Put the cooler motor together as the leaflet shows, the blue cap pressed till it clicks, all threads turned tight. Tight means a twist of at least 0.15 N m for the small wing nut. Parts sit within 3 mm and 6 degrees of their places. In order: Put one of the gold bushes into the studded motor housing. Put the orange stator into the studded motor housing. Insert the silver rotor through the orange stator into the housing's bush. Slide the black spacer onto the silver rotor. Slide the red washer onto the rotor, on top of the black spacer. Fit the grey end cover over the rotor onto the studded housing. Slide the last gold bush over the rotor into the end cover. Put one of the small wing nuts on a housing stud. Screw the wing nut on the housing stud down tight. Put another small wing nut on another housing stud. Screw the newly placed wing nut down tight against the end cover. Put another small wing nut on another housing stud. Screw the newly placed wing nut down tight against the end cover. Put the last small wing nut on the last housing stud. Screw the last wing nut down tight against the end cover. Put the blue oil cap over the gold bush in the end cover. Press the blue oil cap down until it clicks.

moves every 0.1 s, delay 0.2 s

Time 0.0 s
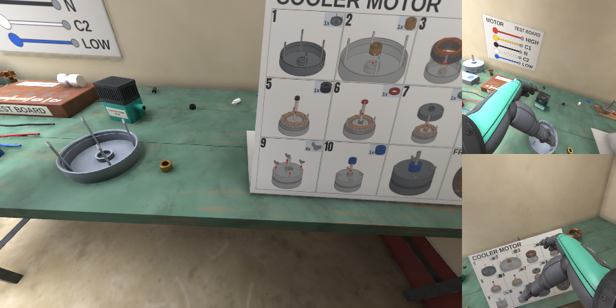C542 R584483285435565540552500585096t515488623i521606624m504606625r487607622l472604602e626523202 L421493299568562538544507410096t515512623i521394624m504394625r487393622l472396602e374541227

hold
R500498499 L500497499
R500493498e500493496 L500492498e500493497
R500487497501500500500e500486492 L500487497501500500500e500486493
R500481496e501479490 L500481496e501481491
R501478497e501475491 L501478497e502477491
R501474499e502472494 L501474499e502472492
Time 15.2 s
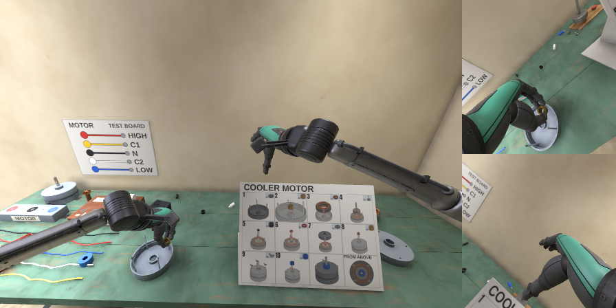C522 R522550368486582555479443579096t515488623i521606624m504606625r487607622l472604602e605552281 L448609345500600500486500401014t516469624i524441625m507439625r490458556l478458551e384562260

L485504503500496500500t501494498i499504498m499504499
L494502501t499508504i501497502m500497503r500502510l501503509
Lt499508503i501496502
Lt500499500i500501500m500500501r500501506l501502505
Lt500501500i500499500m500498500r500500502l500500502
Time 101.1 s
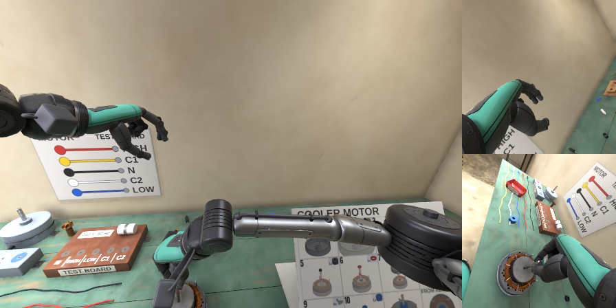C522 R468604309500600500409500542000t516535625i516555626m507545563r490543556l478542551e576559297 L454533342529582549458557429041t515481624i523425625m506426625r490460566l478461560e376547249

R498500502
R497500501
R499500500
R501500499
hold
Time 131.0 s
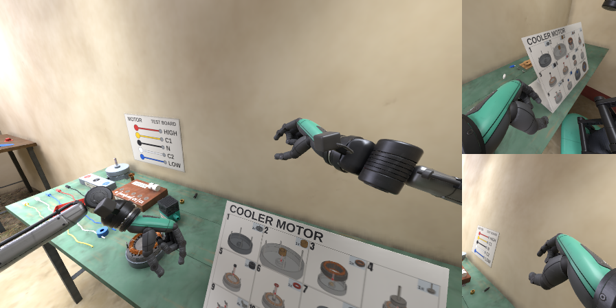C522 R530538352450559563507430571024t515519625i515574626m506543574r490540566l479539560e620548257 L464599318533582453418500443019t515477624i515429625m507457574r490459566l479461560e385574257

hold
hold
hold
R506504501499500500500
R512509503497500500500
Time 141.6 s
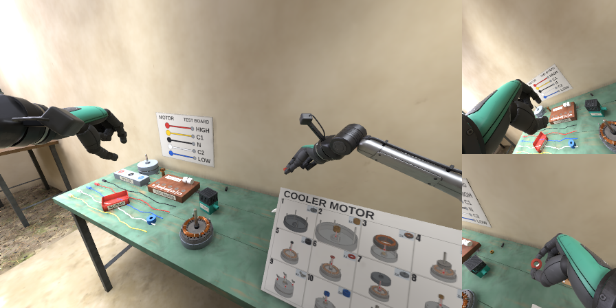C522 R550568378448582524542500591011t515528624i515564626m507544568r490541560l479540555e611548274 L435533340505582557492557418019t515477624i515429625m507457574r490459566l479461560e374551244

R460491507500505500500t501505499r500501499
R451492507500506500500t501504499i501496499m499500501r500500501l501500501
R447495505500507500500m499500502r500499502e467495528
R449505499500507500500t501507499i501495499e469497524
R452516493500507500500i500494499e472502519
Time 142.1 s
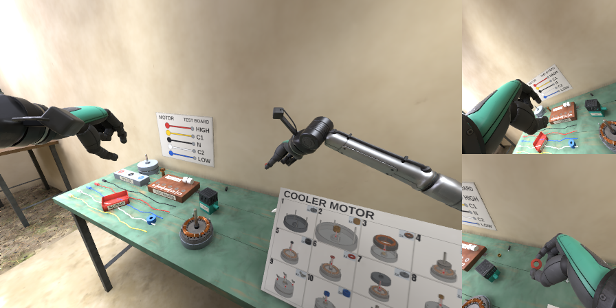C522 R531565381450582528549500587012t515527624i515564626m506544567r490542559l479541554e602547284 L435533340505582557492557418019t515477624i515429625m507457574r490459566l479461560e374551244

R454526488500506500500i500493498m500500499r500501499
R454528486500506500500l500500499
R454532486500507500500t500504499i501494499
R454531486500507500500t500503499i501496499m500500501r500499501l500500501e465511514
R454531485500506500500i501497499m500500502r500499502l500499502e463510512
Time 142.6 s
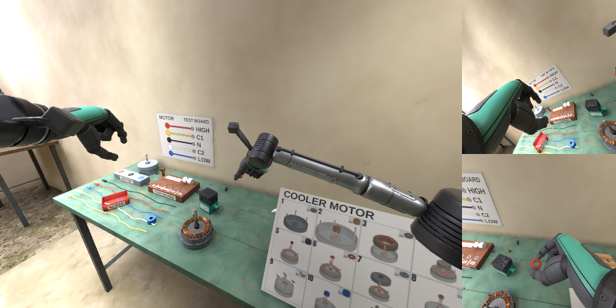C522 R505576377454582534559500581011t516528625i515564626m506544567r490542559l479541554e586549294 L435533340505582557492557418019t515477624i515429625m507457574r490459566l479461560e374551244

R455531485500506500500t500503499i500497499m500500503r500499502e460512510
R457531486500506500500m500500503r500500502l501499502e459513507
R461530487500506500500t500507499i500493499m500500501r500500501l501500500e460513504
R470524490500504500500t500509498i501491498m500500498r500501498l500501498
R482516494500502500500m500500497l500500498
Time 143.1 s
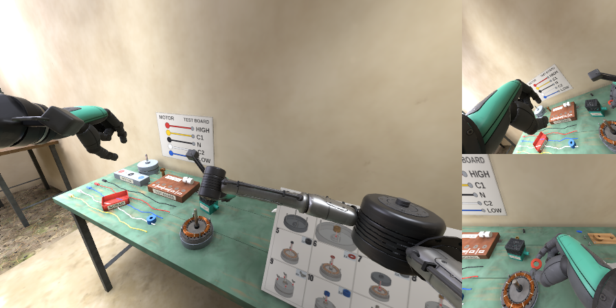C522 R481593370458582539568500573012t515527624i515564626m506544570r490541562l479539556e566556301 L435533340505582557492557418019t515477624i515429625m507457574r490459566l479461560e374551244

R493510497t500507498i501493498m500500497r500500497l500501498
R499503499500501500500t501505499i501494499r499500498
R500500500t501504499i501496499m500501500r499500500
Rt501504499m500500502r500500502l500500501
Rt500503500i500497499m500500503l501499502
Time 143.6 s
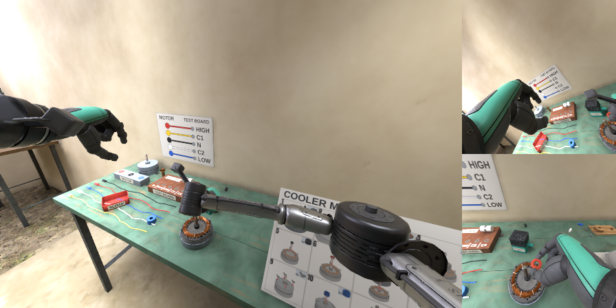C522 R474599367460582541571500571011t515528624i515564626m506544566r490541559l478541553e556560301 L435533340505582557492557418019t515477624i515429625m507457574r490459566l479461560e374551244

R498500501t500502500r500500503l501499502
R496501502t500504499i500495499m500500502
R493504505m500500501r500500501
R489507508i500496499
R487509509
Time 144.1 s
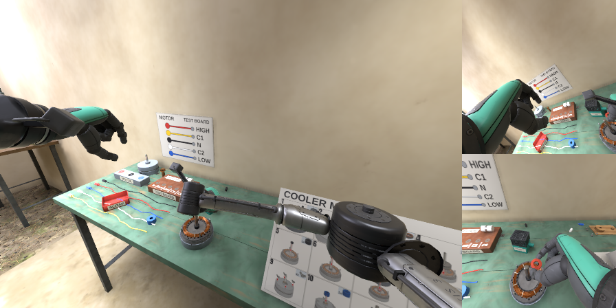C522 R473600368460582541571500571012t515527625i515564626m506544569r490541562l479540556e555560301 L435533340505582557492557418019t515477624i515429625m507457574r490459566l479461560e374551244

R489510508
R493510505t500505499i501495499r500500499
R497509502t500506499i501494499m500500499l500500499
R500507500m500500498r500500498
R500505500i501494498l500501499
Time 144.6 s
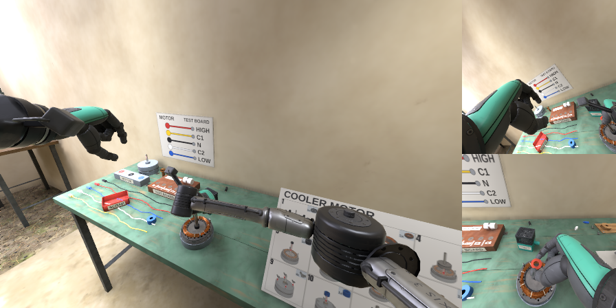C522 R468605372460582541571500571011t515528624i515564626m507544570r490541562l479540556e548562300 L435533340505582557492557418019t515477624i515429625m507457574r490459566l479461560e374551244

R500504500t501505499
R500503499t501504499i500496499
R500502499m500500501r500500501
Rt501508498i501494498m499500500r499500500
Ri501493498m500500499r500500499
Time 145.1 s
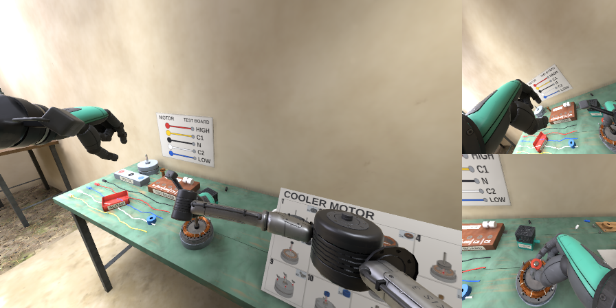C522 R468607372460582541571500571011t515527624i515564626m507544568r490541560l478541555e547563300 L435533340505582557492557418019t515477624i515429625m507457574r490459566l479461560e374551244

Rt500506499l500500499
Rt500509498i501491498m500500498r500501498
R500502500m500501498r500501498l500501498
R500505500t501510498m500500497r500501498
R500512500t501508498i501492498m500501498r500501498l500501498e500503499
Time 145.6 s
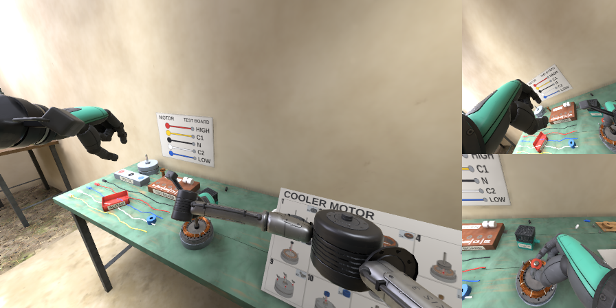C522 R468608372460582541571500571011t515528624i515564625m506544566r490542559l478541554e547564300 L435533340505582557492557418019t515477624i515429625m507457574r490459566l479461560e374551244

R501519500e499505499
R501523500t501506499i501493499l501500500e498508498
R501525500i501494499m500500501r500499501l501499501e497510497
R500522500t501505499m500499502r500499502l501499502
R501518500t500504499i500496499m500499503r500499503
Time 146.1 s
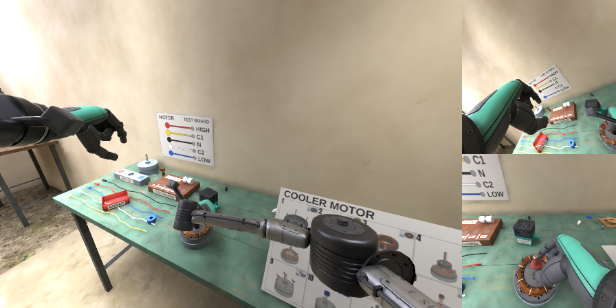C522 R468616372460582541571500571012t515528624i515564626m507545564r490543557l478542552e546566299 L435533340505582557492557418019t515477624i515429625m507457574r490459566l479461560e374551244

R501512500m500499503l500499502
R500506500t500503499i500497499m500500503r500499503l500499502
R500502500i500498499m500500503l500499503
Rm500500503r500499503
Rt500505499i500497499
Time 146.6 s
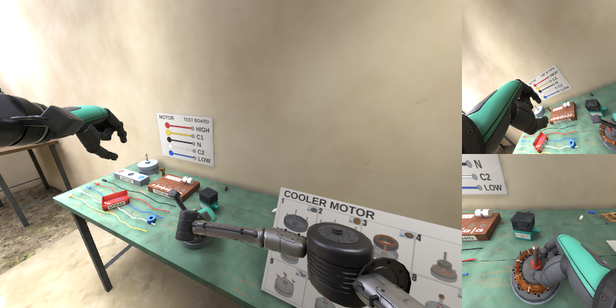C522 R468623372460582541571500571012t515527624i515564626m507544568r490541561l478540555e545569298 L435533340505582557492557418019t515477624i515429625m507457574r490459566l479461560e374551244

Rt501508498i501493498m499500500r499500500l501500500
Rt501510498i501492498m500500498r500500498l501500498
Rt500504499i500496499m500500499r500500499l500500499
Rt500499500i500501500m500500501r500500501l500500501
Rt500498500i500502500
Rt500498500i500502500m500500501r500500501l500500501
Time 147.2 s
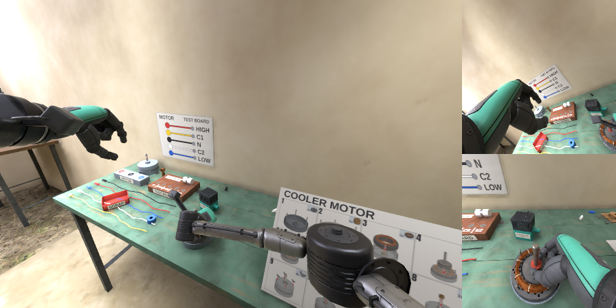C522 R468624372460582541571500571011t515528624i515564625m507543569r490540562l479540555e545570298 L435533340505582557492557418019t515477624i515429625m507457574r490459566l479461560e374551244

Rt500498500i500503500
Rt500497500i500504500
Rt500495500i500507500m500500502r500500501l500500501
Rt500497500i500505500r500500502l500500502
Rm500500502r500500502
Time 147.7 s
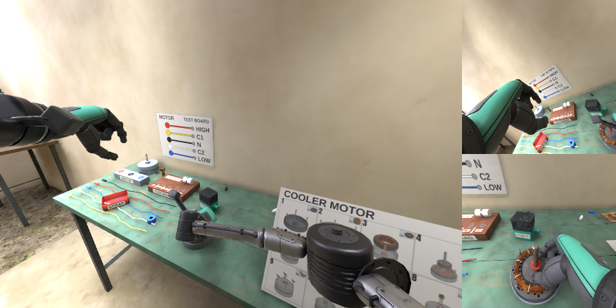C522 R468624372460582541571500571016t515524624i515567625m507543570r490540563l478539557e545570298 L435533340505582557492557418019t515477624i515429625m507457574r490459566l479461560e374551244

Rm500500502r500500502
Rl501500501
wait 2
R500498499m500500501
R500494499
R500487500
R501479500
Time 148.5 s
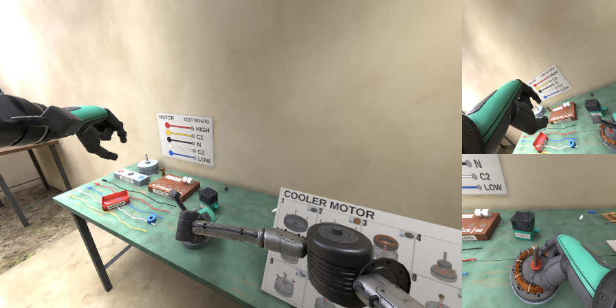C522 R468623372460582541571500571022t515521624i515573625m507543574r490540566l479539559e545570298 L435533340505582557492557418019t515477624i515429625m507457574r490459566l479461560e374551244

R503470497e509486505
R506465494e514484505
R509464491e517485505
R512468489e518488504
R510477491e515491502
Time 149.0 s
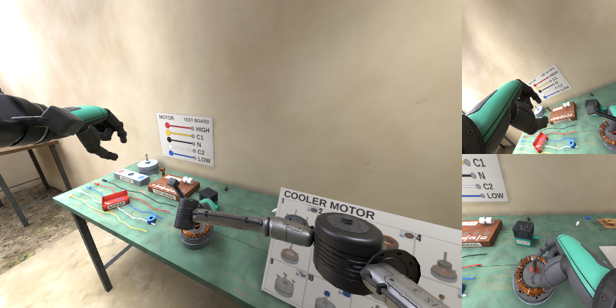C522 R469611371460582541571500571022t515521624i515573625m507543574r490540566l479539559e549564300 L435533340505582557492557418019t515477624i515429625m507457574r490459566l479461560e374551244

R506485494
R502494497
hold
R500500500
hold
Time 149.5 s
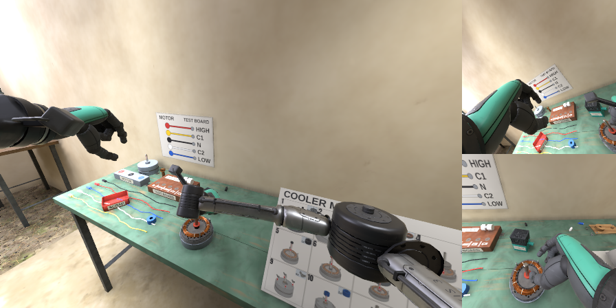C522 R473600367460582541571500571022t515521624i515573625m507543574r490540566l479539559e555560301 L435533340505582557492557418019t515477624i515429625m507457574r490459566l479461560e374551244

hold
Rt500497501i500505501m499500504
Rt500487502i501514502m499505522
Rt500477501i504525500m498528543
Rt501475499i508526498m499552543
Rt500480497i506517497m500555526
Rt500489497i504508498m503531506
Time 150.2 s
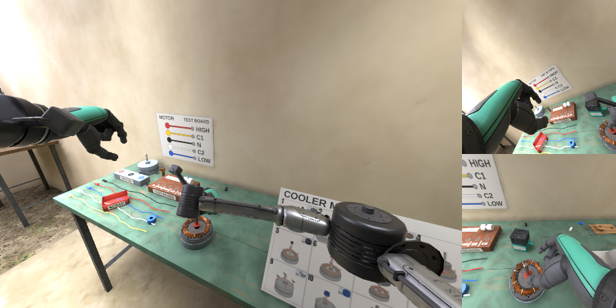C522 R473600367460582541571500571045t515508626i517588627m505549600r490540566l479539559e555560301 L435533340505582557492557418019t515477624i515429625m507457574r490459566l479461560e374551244

Rm502516499
Rm501507499
hold
hold
hold
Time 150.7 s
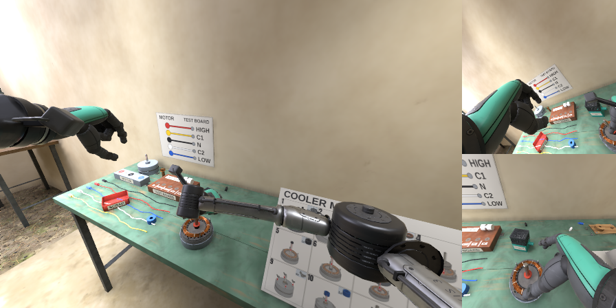C522 R473600367460582541571500571096t515488623i523604625m506605625r490540566l479539559e555560301 L435533340505582557492557418019t515477624i515429625m507457574r490459566l479461560e374551244

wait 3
R508497497500499500500t500509502i500496501m500495501
R517493494499499499500t500515502i500490501m500490501
R530489489499498498500t500516501i500489500m500488500
R540485484499497497500t500511500m500489500e542491496
R547482481498497497500t500510500i501493499m500489500e549488492
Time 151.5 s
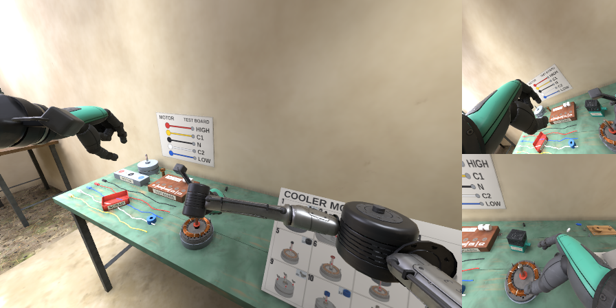C522 R478599365460583540570500571083t515499625i523596627m506599626r490540566l479539559e559560301 L435533340505582557492557418019t515477624i515429625m507457574r490459566l479461560e374551244

R550481480497497497500t500507500i501489500m500488500e550489487
R551481480497496496500t500506500i500488500m500488500e550489483
R550481481498496496500i500495500m500495500e548488479
R550482481498497496500t500503500i500496500m500496500e547489475
R551481480498497496500t500500499i500499500e544488471
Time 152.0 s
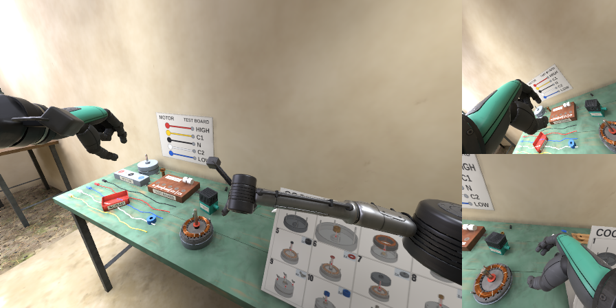C522 R504589354463586534565498576053t515512625i524581625m506581626r490540566l479539559e584555295 L435533340505582557492557418019t515477624i515429625m507457574r490459566l479461560e374551244

R551482480497496496500t500507500i500495500m500495499r500500499l500500499e544489466
R551481480497496496500t500501500i500499500m500499500r499500500l500499500e541488462
R551481480498497496500r500500501e538488458
R550481481498497496500m500502500r500500501l500500501
R550481481497496496500
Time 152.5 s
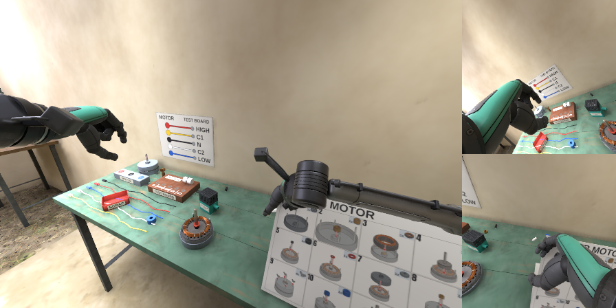C522 R531580343467590529561497579046t515517624i524577625m506577625r490540566l479539559e608549278 L435533340505582557492557418019t515477624i515429625m507457574r490459566l479461560e374551244

R550481480497496497500
R550482480498497497500
R550482480498497496500
R550482480498497496500
R550481481498497496500
